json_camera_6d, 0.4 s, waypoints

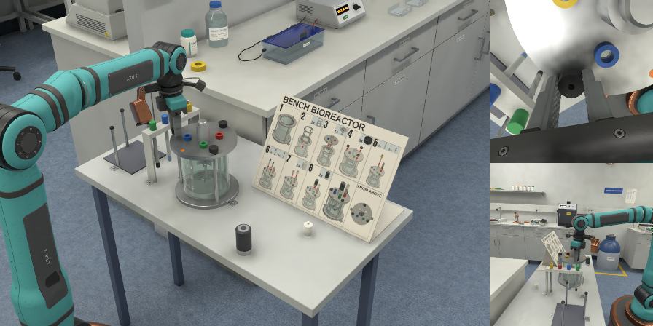R -201 -98 1741, 3 83 55, 43 49 -76, 25. Camera 1072, -3 -84 -55
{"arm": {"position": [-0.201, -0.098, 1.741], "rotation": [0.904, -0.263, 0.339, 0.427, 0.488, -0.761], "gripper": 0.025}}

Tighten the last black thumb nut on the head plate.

{"arm": {"position": [-0.201, -0.097, 1.741], "rotation": [0.970, -0.157, 0.183, 0.239, 0.529, -0.814], "gripper": 0.001}}
